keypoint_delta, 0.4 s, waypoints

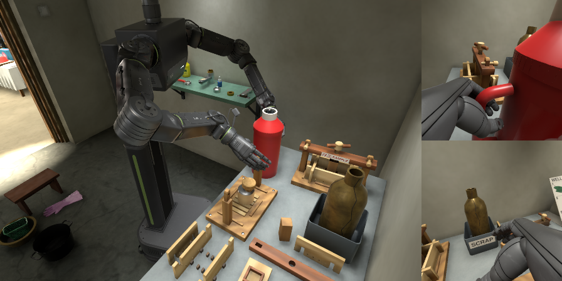R 147 526 680, 70 67 25, 33 0 -94, 81, tips 13 -10 103, 18 88 104, 3 89 105, -11 90 102, -24 88 86. L 256 627 940, -37 67 -65, -87 1 50, 12, tips 13 -27 104, 18 -51 106, 3 -52 105, -10 -52 102, -24 -54 92. Base. Camera 769, -3 56 83, 100 5 0

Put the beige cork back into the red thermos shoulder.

R450575518530500468488501458t500500501i500501500m500500500l500500501 L500500500504500498496500502t500500500i500500500m500499500r500500500l500500500 B500500500
